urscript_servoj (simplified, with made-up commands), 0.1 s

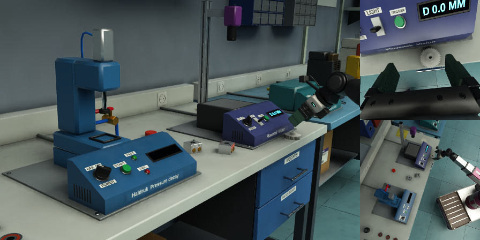R joints 56 102 72 109 14 -61 160, 436 -660 77, 54 -42 -73, -61 -79 0, 93. Camera 860 715 395, 0 -97 -24, -100 0 2
servoj([0.9723, 1.7777, 0.072, 0.109, 0.2456, -1.0636, 2.7910])
rq_move(1)

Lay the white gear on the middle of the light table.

servoj([0.9858, 1.7539, 0.073, 0.109, 0.2542, -1.0425, 2.7718])
